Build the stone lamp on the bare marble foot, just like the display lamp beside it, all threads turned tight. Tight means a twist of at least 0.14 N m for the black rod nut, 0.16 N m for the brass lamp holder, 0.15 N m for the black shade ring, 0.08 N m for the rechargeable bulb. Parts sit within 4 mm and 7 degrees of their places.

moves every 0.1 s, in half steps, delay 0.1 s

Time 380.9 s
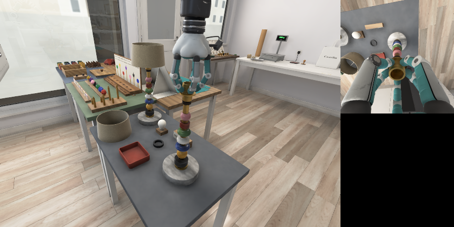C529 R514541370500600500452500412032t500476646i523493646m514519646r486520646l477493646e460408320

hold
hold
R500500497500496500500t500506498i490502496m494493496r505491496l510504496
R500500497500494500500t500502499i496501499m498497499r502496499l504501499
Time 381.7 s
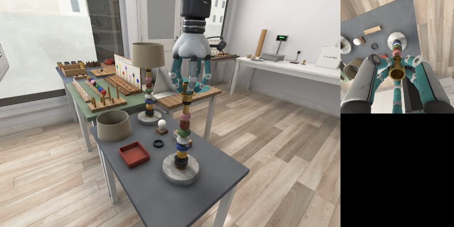C529 R514541370500600500449499414035t500474646i525493647m515521647r485521647l476492647e460408320

R498498496501438499500t500497500i502498500m502502500r499502500l498500500
R498498496500412500500i503498499m502502499r498502499l497499499
R500498497500400500500
R500498497500398500500i502499500m501502500r498502500l498499500
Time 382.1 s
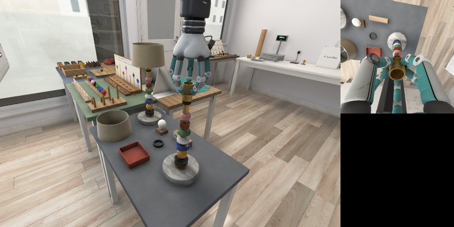C529 R514541370500600500496500400040t500472646i526491646m516522646r484523646l474491646e460408320

R500498497500396500500t500499500
R498498496500396500500m501501501
R498498496500398500500
R500498497500398500500i501500500
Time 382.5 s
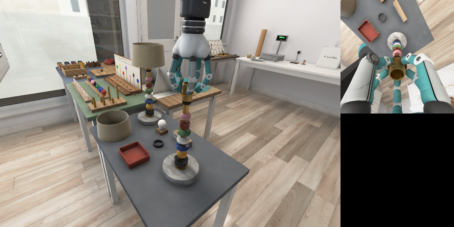C529 R514541370500600500567500426043t500471646i528491646m517524646r483524647l472491646e460408320

R500498497500396500500
R500498497500396500500
R500498497500398500500
R500498497500398500500
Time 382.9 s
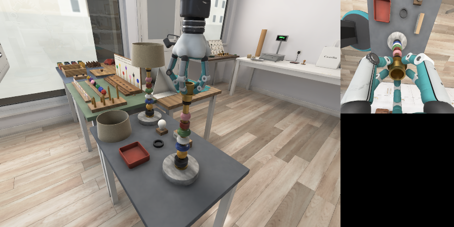C529 R514541370500600500600500495043t500471646i529491646m518524647r483524647l472491646e460408320

R500498497500398500500
R500498497500398500500
R500498497500396500500
R500498497500396500500
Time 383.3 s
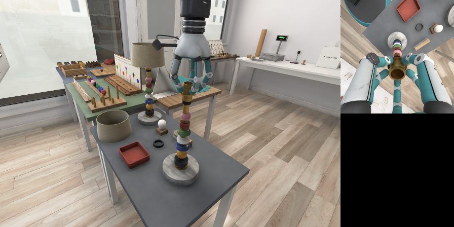C529 R514541370500600500575500566043t500471646i529490646m518524647r483524647l472491646e460408320

R500498497500398500500
R500498497500398500500
R500498497500398500500
R498498496500396500500
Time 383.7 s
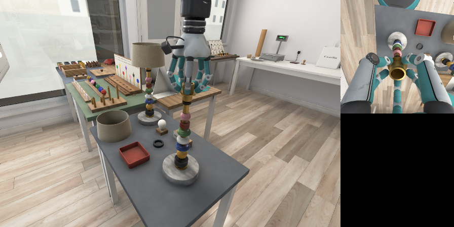C529 R514541370500600500507500600043t500471646i529490646m518524647r483524647l472491646e460408320

R498496496500404500500
R500496497500440500500
R500498497
hold
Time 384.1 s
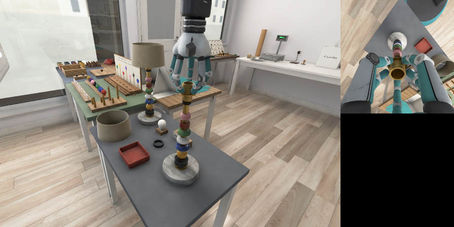C529 R514541370500600500453500588043t500471646i529491646m518524647r483524647l472491646e460408320

hold
R499498499500502500500t500501500i499501500m499498500r501499500l501500500
R499498499500506500500t500504500i496502500m497496500r503496500l504501500
R500498497500518500500m497496500
R500498497500534500500t500504500i496501500m496496500r503496500l504502500
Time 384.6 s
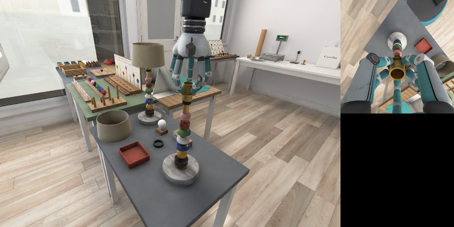C529 R514541370500600500455500589040t500472646i528491646m517522647r484523647l473491646e460408320

R500498497500562500500t500504500i495501500m496496500r503496500l504502500
R500498497500588500500t500499500m499500499r500499500l504502500
R500498497500602500500t500501499i498501499m497497498r501497498l501500499
R500500497500604500500t500506498i493502497m494492496r505493496l507502497
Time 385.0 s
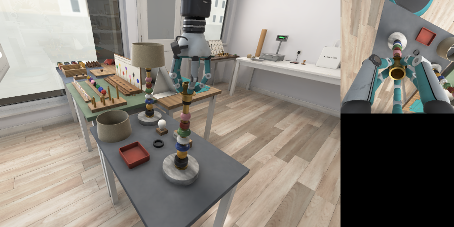C529 R514541370500600500498500600034t500474647i524492647m515520648r486520647l476493647e460408320

R500500497500604500500t500510496i488505494m490487493r508488494l512503494
R501498496501604499500t500511495i486506492m489486491r510487492l515504492
R500498494501604499500t500511495m489487492
R498498496500604500500r509488493l514503493
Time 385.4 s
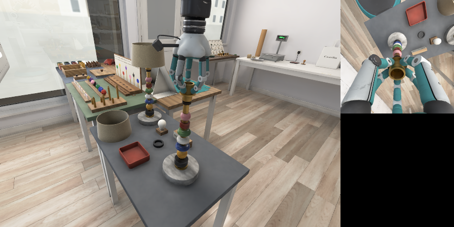C529 R514541370500600500569500572032t500475646i523492646m515518647r487519646l477493646e460408320

R500498497500594500500
R500498497500566500500
R500498497500542500500
R500498497500532500500
